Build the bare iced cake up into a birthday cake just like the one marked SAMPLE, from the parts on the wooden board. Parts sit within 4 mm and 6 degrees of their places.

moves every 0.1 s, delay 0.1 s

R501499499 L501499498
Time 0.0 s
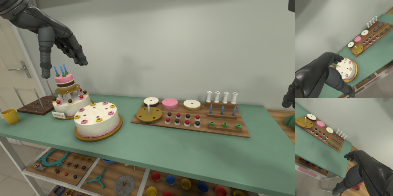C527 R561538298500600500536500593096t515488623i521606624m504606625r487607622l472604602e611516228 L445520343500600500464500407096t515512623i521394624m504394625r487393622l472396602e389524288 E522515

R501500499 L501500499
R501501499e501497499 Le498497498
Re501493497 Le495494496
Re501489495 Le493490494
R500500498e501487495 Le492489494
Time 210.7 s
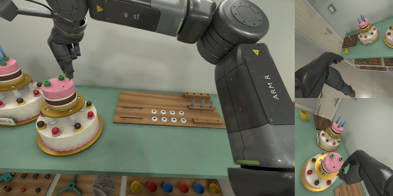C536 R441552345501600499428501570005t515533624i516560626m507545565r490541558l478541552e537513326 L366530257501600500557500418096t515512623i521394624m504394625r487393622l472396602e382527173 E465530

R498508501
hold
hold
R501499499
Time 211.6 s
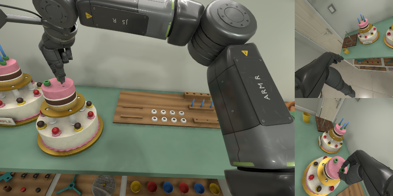C536 R439555345500600500428500570005t515533624i516560626m507545565r490541558l478541552e536514326 L367530257501600500557500418096t515512623i521394624m504394625r487393622l472396602e382527173 E465530

R504499500
hold
hold
hold
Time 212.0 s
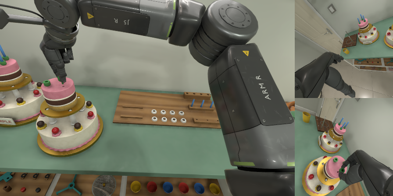C536 R439555345500600500428500570005t515533624i516560626m507545565r490541558l478541552e537514326 L367530257501600500557500418096t515512623i521394624m504394625r487393622l472396602e382527173 E465530

hold
R501500499
R501502499
R502503499
R502504499
R502503500
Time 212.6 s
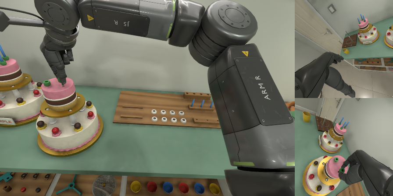C536 R439556345500600500428500570005t515533624i516560626m507545565r490541558l478541552e537515327 L367530257501600500557500418096t515512623i521394624m504394625r487393622l472396602e382527173 E465530

R501504500
R501504500
R502504499
R502504499
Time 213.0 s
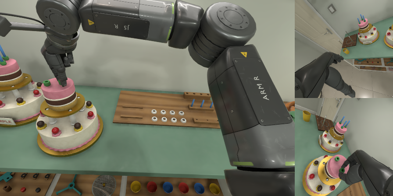C536 R439558345500600500428500570005t515533624i516560626m507545565r490541558l478541552e537515327 L367530257501600500557500418096t515512623i521394624m504394625r487393622l472396602e382527173 E465530

R502504499t502508498i501493498r500501500
hold
hold
hold
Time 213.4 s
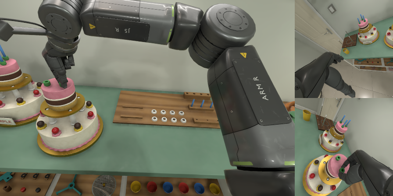C536 R440560345500600500428500570005t516533624i516560626m507545565r490542558l478541552e537516327 L367530257501600500557500418096t515512623i521394624m504394625r487393622l472396602e382527173 E465530

Rt501506498i501494498
Rt500502500i500498500
Rt500499500i500501500
Rt500499500i500501500
